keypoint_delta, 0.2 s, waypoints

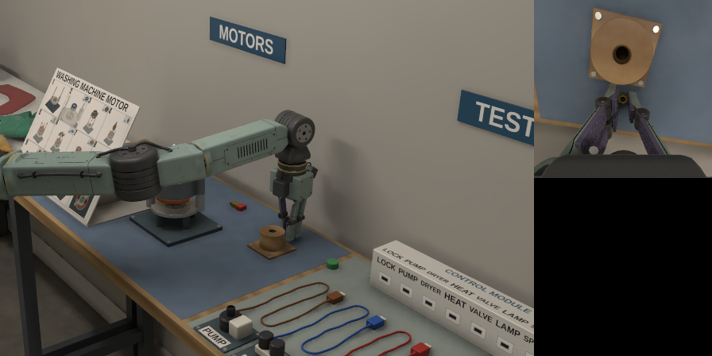R 78 771 1542, 0 100 0, -77 0 64, 12. Base. Camera 791, 1 38 92, 100 -4 0

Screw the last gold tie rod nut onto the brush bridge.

R500493500491500508509500492
